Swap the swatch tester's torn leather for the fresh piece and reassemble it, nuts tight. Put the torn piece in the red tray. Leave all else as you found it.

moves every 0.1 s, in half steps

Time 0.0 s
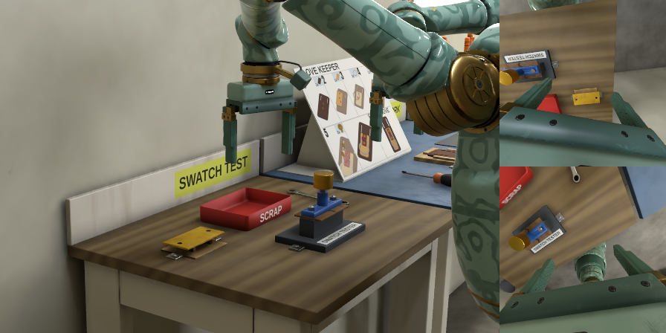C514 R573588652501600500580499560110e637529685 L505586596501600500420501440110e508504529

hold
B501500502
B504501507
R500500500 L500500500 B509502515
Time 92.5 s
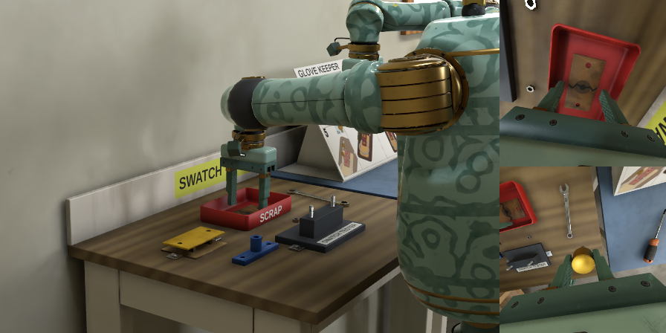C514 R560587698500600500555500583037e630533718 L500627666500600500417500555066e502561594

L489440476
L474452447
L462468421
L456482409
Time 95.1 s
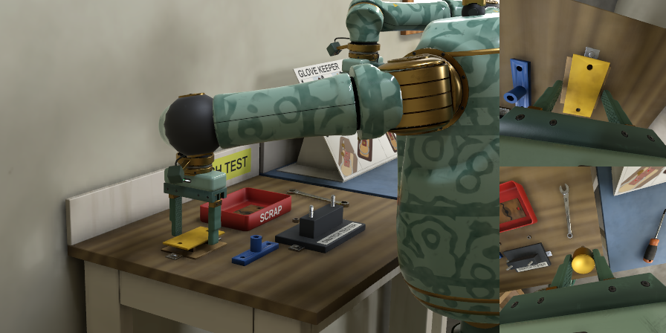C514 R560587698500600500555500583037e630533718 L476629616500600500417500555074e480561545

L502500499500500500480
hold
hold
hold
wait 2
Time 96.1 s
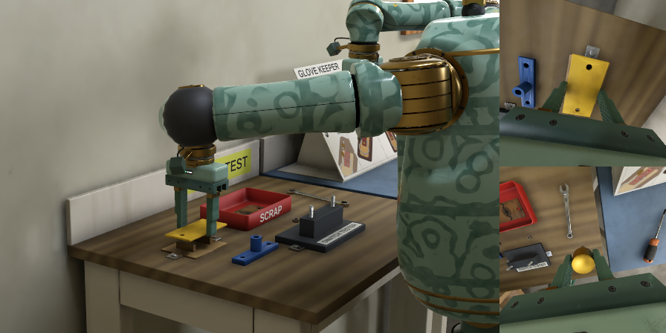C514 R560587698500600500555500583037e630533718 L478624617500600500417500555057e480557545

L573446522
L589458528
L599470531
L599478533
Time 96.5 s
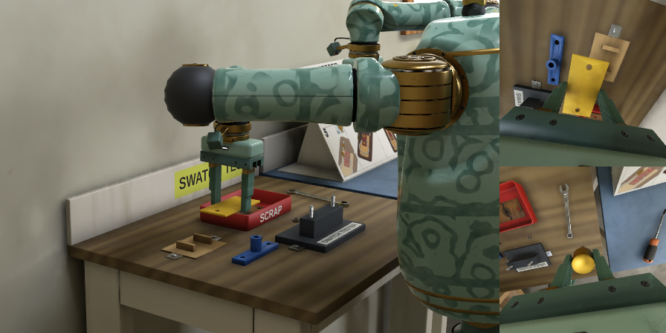C514 R560587698500600500555500583037e630533718 L495615622500600499417500555057e480550552

L601486533
L601490531
L601492531
L601494533
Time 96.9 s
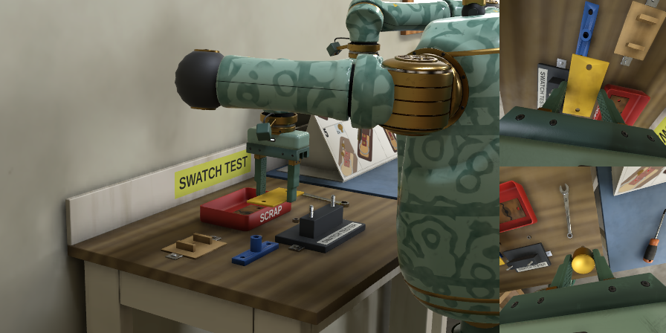C514 R560587698500600500555500583037e630533718 L516612629500600499417500555057e483546566

L596498530
L591502527502502499500
L568506520
L543506512
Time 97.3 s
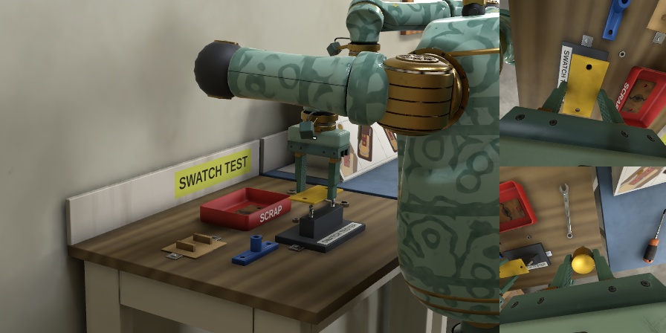C514 R560587698500600500555500583037e630533718 L534613634499600499417500556057e489545579

L518504505
hold
hold
hold
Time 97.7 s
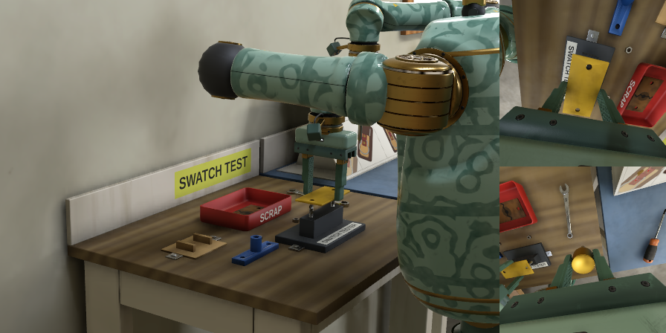C514 R560587698500600500555500583037e630533718 L536614635500600500417500556057e490545581

L500502500
L499506502
L499512502
L500518500
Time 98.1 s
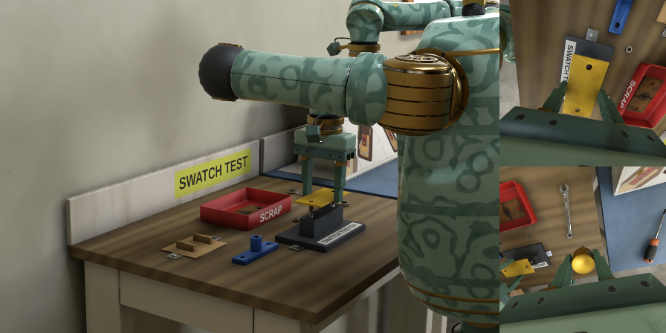C514 R560587698500600500555500583037e630533718 L536615636500600500417500556057e490546581

L501522498
L501524498
L499522498
L500520500
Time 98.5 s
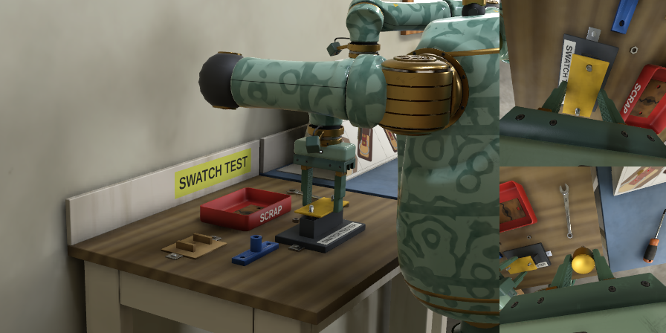C514 R560587698500600500555500583037e630533718 L536620635500600500417500556057e490550581

hold
hold
hold
L501502498500500500510
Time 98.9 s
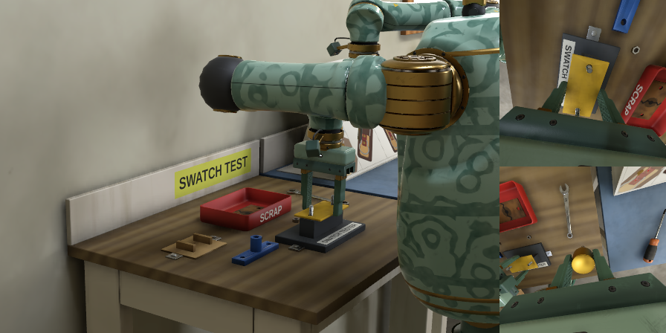C514 R560587698500600500555500583037e630533718 L536621636500600500417500556057e490551581

L501502498500500500509
hold
L500498500
L500490500
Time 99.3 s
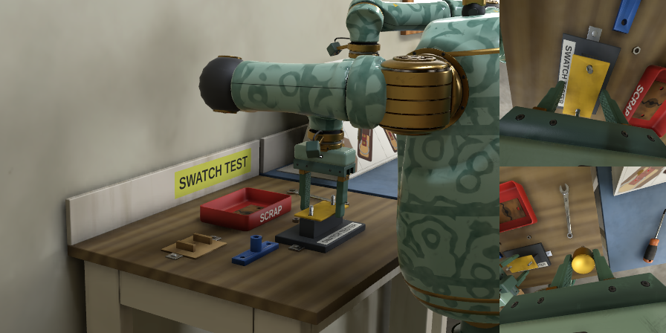C514 R560587698500600500555500583037e630533718 L536622635500600500417500556066e490551581

L500476500
L488464489
L468454468
L445460447
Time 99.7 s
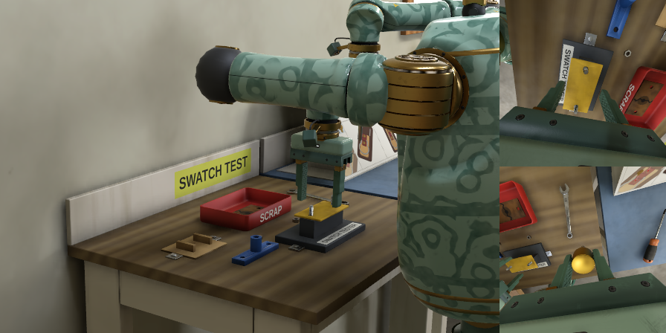C514 R561587698500600499555500583037e630533718 L533615633500600500417500556066e488546577

L428480434e461494411
L420502428e464512400
L420516426e472520398
L422524427
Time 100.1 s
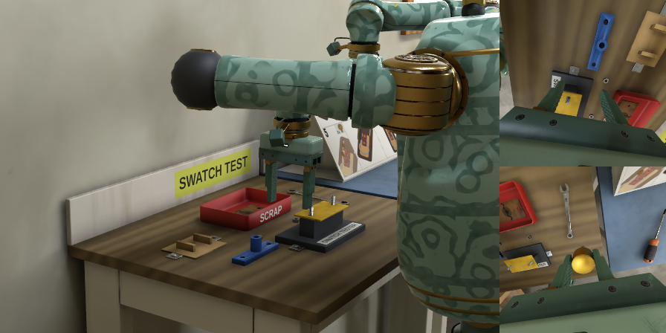C514 R560587698500600500555500584037e630533718 L517614619500600500417500556066e481547557

L428532432
L440532445
L462528463
L482520480
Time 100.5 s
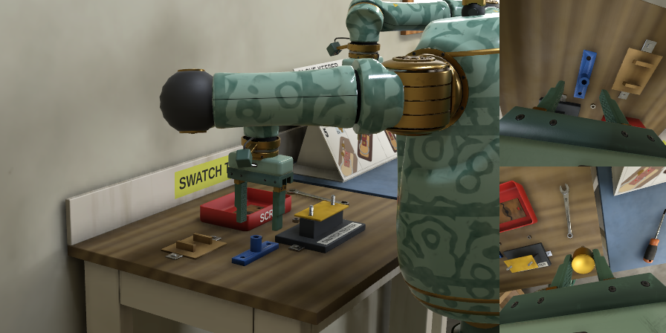C514 R560587698500600500555500583037e630533718 L505620607500600500417500556066e479552541

hold
hold
hold
hold
L502510499500500500478
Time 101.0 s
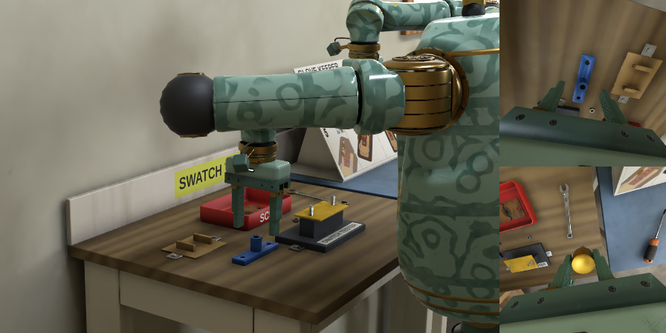C514 R560587698500600500555500583037e630533718 L504621607500600500417500556066e479552540

L502524499
L502538499
L502546499
L501542498
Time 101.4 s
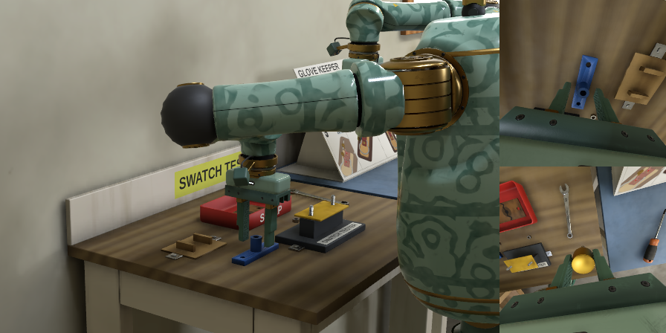C514 R560587698500600500555500583037e630533718 L504629607500600500417500556044e480557541

L501530498
L500514500
L500504500
hold
